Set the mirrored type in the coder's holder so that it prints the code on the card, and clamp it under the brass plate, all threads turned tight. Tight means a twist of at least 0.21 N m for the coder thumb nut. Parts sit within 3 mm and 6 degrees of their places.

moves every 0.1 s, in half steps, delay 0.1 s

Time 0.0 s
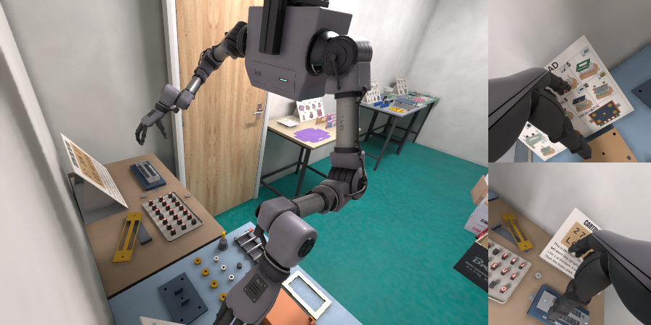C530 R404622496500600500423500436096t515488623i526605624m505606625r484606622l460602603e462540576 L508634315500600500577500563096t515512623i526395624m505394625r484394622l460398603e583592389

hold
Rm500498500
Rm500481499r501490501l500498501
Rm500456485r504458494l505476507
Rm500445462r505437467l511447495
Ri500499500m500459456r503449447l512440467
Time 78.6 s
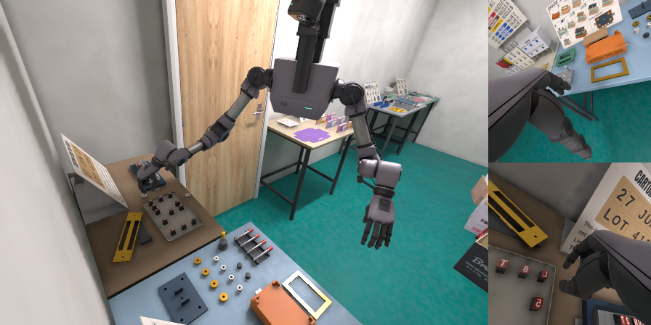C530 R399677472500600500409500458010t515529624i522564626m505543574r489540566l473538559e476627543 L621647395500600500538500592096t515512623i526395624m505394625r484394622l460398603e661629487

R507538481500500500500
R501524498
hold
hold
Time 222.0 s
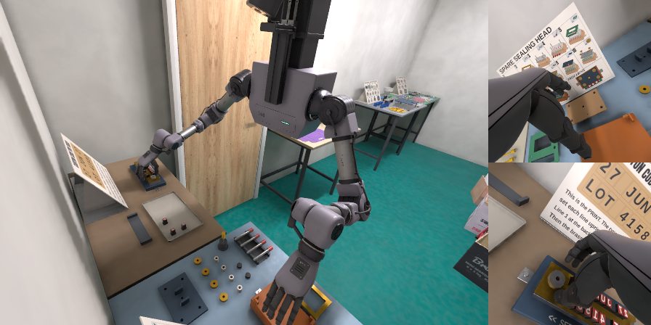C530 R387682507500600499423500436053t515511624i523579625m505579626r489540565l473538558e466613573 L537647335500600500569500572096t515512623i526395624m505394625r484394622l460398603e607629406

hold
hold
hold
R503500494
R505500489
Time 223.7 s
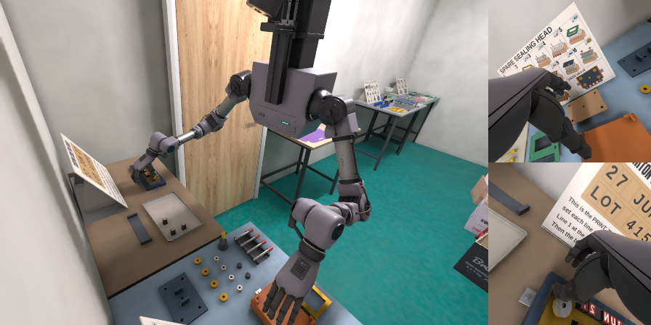C530 R385682497501600499423500437046t520518624i523579625m505579626r489540566l473538560e466621564 L537647335500600500569500572096t515512623i526395624m505394625r484394622l460398603e608629406

R501502530t494496501
R509502527t495493501
R520504522t497490501
R527504513t499488501
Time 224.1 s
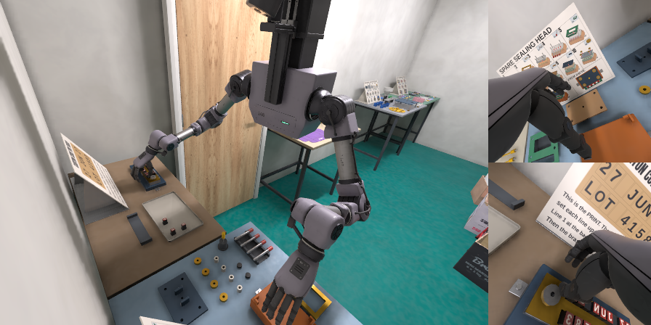C530 R383681503500600499423500436039t513525623i523579625m505579626r489540566l473538560e465617568 L536647335500600500569500572096t515512623i526395624m505394625r484394622l460398603e607629406

R530504501t502487501
R529502491t504488501
R522502480t506493500
R513500473t506498500
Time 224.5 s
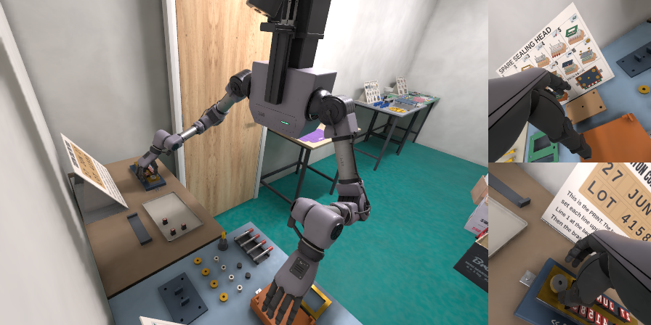C530 R388682504500600500423500436053t510511624i523579625m505579626r489540566l473538560e468616572 L537648335500600500569500572096t515512623i526395624m505394625r484394622l460398603e607629406

R499500474t504501500
R489500477t503504500
R482500484t502505500
R477498489t500507500
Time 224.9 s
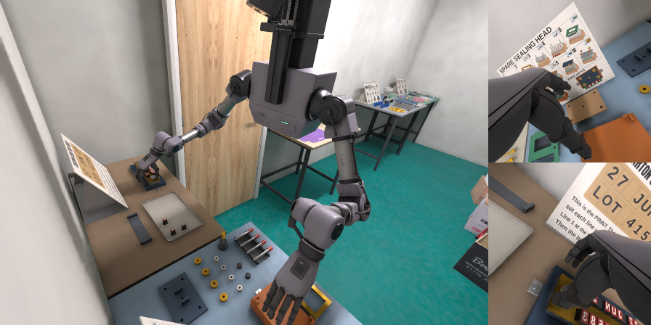C530 R389682499500600500423500436058t517506624i523579625m505579626r489540566l473538560e469620567 L537647335500600500569500572096t515512623i526395624m505394625r484394622l460398603e607629406

R472498501t498509500
R471498511t496511500
R475498521t495510500
R482498532t490507500
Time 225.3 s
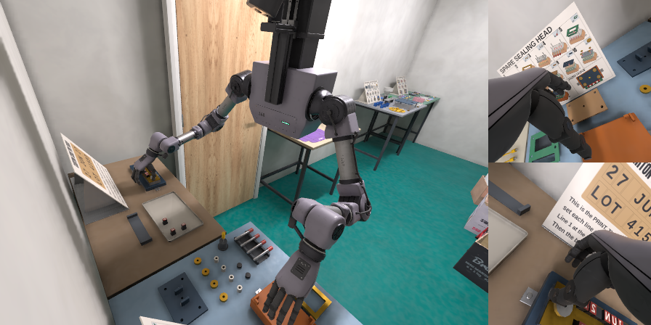C530 R385682497501600499422500437052t524512624i523579625m505579626r489540566l473538560e467621564 L537647335500600500569500572096t515512623i526395624m505394625r484394622l460398603e608629406

R498502536t491500500
R511504531t491496500
R522504521t494492501
R527504513t497489501
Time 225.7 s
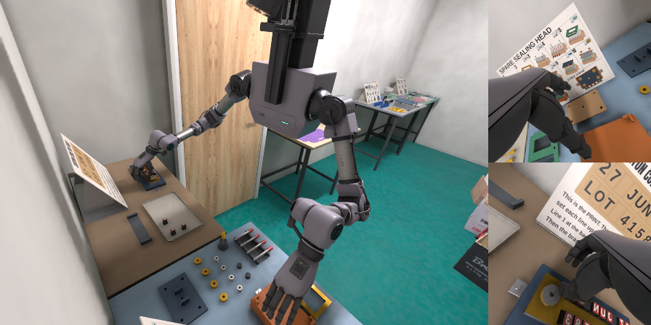C530 R383681503500600499423500436039t513525623i523579625m505579626r489540566l473538560e465617568 L536647335500600500569500572096t515512623i526395624m505394625r484394622l460398603e607629406

R530504503t500488501
R529504493t503489501
R522502480500500500500t506492500
R513500473t507497500
